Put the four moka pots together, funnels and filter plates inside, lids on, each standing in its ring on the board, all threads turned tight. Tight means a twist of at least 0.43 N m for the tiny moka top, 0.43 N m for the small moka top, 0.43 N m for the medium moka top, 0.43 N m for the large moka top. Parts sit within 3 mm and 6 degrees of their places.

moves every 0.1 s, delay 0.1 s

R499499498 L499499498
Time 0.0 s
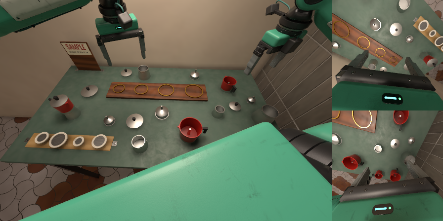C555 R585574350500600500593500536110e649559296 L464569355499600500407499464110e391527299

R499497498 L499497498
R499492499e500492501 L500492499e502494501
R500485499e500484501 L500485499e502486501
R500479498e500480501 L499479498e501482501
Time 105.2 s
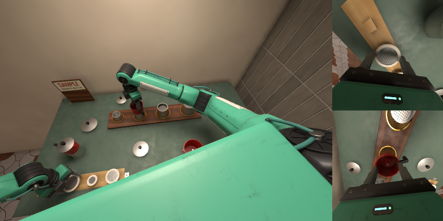C555 R458647364500600500542500409060e544613341 L387674267500600500552500586074e341564208

R501499500500501500500
R502497500500479500500
R501495499500462501500
R501496498500453501500
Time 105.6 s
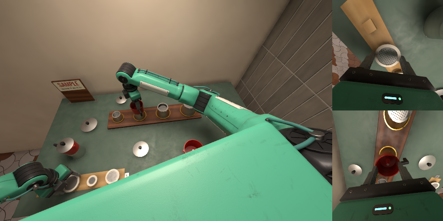C555 R458646364500600499564499423060e546610342 L387674266500600499552500586074e341564207

R502498498500450501500e505483511
R502499499500449500500
R501499500500449500500
R501499500500449500500
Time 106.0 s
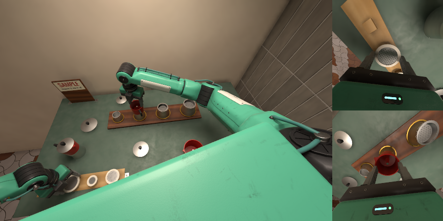C555 R458646364500600500600500491060e548604347 L387674266500600499552500586074e341564207

R501499499500449500500
R501499499500449500500e502484509
R501499499500449501500
R502499499500449500500
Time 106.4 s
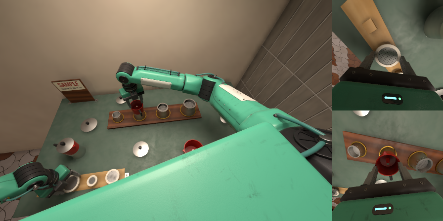C555 R458645364500600500577500564060e549597351 L387674266500600499552500586074e341564207

R502499499500449500500
R501499500500449500500
R501499499500449500500
R501500499500449500500e499486505
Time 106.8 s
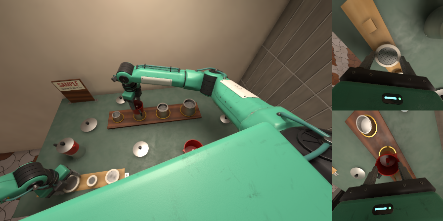C555 R458645364500600500509500600060e550592353 L387674266500600499552500586074e341564207

R501499499500449500500
R502499500500449500500
R502499499500449500500
R501500499500451500500
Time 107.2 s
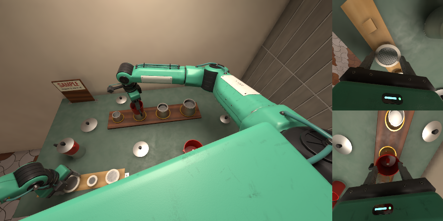C555 R458646364501600500436500576060e550587355 L387674266500600499552500586074e341564207

R501500499500455500500
R501502500500468500500
R502505500500482501500
R501506499500492501500
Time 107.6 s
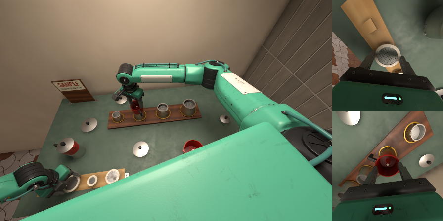C555 R458647364500600500407500536060e550586355 L387674266500600500552500586074e341564207

R502506499
R502507499
R502507499500500500500
hold
hold
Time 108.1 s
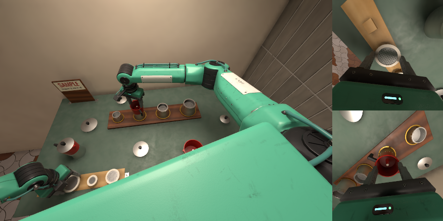C555 R458647364500600500406500533060e550586356 L387674267500600500552500586074e341565208

R502508499500511500500
R501511499500529500500
R502514499500542500500
R502517499500546500500
